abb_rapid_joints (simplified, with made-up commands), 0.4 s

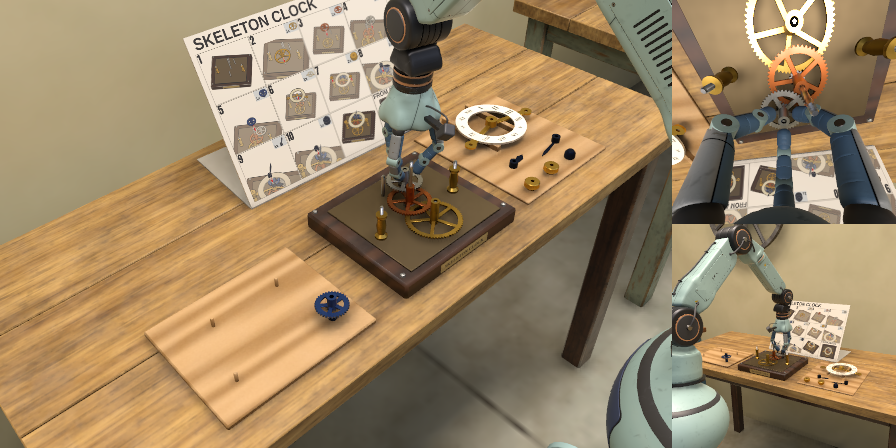R joints 22 33 96 8 42 -62, 472 -191 86, 2 3 -100, 83 56 4, 23, tips 0 -19 147, 17 10 147, -17 10 147. Torso joints 249. Base. Camera 60 620 758, 42 -62 -66, -84 -54 -3
MoveAbsJ [22.2,32.9,96.4,8.4,42.0,-61.8], v10, fine, tool0;
g_MoveTo 23.5;
Set_thumb [0.0,-19.2,147.0];
Set_index [17.3,9.8,146.9];
Set_middle [-17.4,10.1,146.8];
Set_torso [248.8];
Set_base [0.0,0.0,0.0];

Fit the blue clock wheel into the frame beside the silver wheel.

MoveAbsJ [20.1,26.0,97.2,6.5,48.1,-62.2], v200, fine, tool0;
g_MoveTo 28.5;
Set_thumb [0.0,-22.2,147.0];
Set_index [19.3,10.8,146.9];
Set_middle [-19.4,11.1,146.8];
Set_base [-0.1,0.0,0.0];
